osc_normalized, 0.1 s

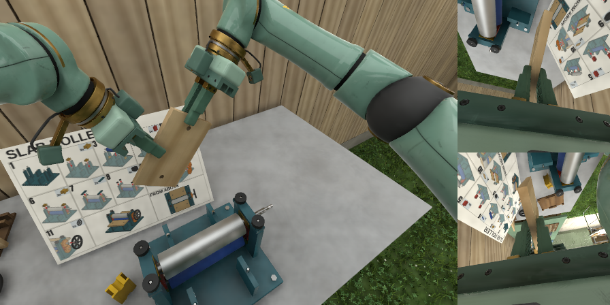R 504 35 338, -33 55 -76, -86 -50 1, 11. L 464 101 296, 25 -44 -86, 86 51 -1, 11. Base. Head -6 43. Camera 155 -8 564, 73 -7 -68, -10 -100 0

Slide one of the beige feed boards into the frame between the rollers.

[0.000, 0.000, 0.000, 0.000, 0.000, 0.000, 1.00, -0.003, 0.001, -0.002, 0.000, -0.007, 0.000, 1.00, 0.000, 0.000, 0.000, 0.000, 0.000]
